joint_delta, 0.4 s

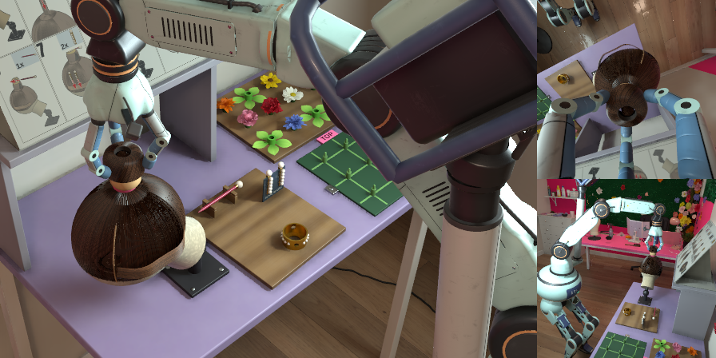R joints -32 30 56 -5 85 -13, 496 304 352, -1 1 -100, 70 72 0, 54, tips 0 -35 146, 31 18 147, -30 17 147. Torso joints 206. Base. Camera -351 687 1158, 58 -45 -68, -57 -82 5

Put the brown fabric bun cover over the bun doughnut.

R502500539500460501485t500505499i493497498m506495498 B500500500
